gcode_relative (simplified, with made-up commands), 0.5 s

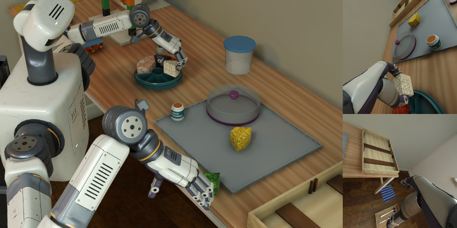R 437 -331 334, 0 0 -100, 100 0 0, 96, tips 15 -12 123, 21 106 124, 4 106 125, -13 107 122, -28 104 102. L 331 561 115, 7 20 -98, -95 30 -1, 51, tips 15 -12 124, 24 -78 125, 7 -78 125, -10 -42 56, -22 -42 51. Base. Camera 507 -1153 1156, -8 80 -59, 100 10 -1

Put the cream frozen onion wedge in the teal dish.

T2 G91 G1 X-13.5 Y42.0 Z-6.4 A0.1 B0.0 C-15.5 S36.4
